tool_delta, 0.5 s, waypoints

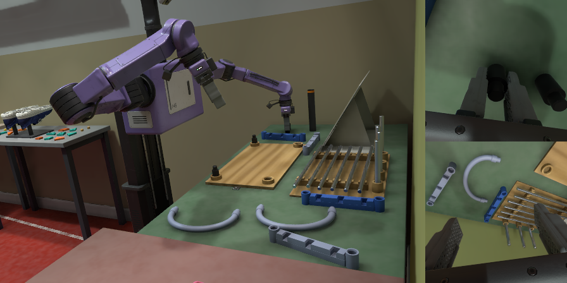R -9 174 1053, 38 92 6, -13 -1 99, 94. L 344 522 1962, 0 100 0, 21 0 98, 25. Base. Camera 543, -3 27 96, 99 12 0

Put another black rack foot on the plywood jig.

R500500500 L500326417500500500490 B500500500
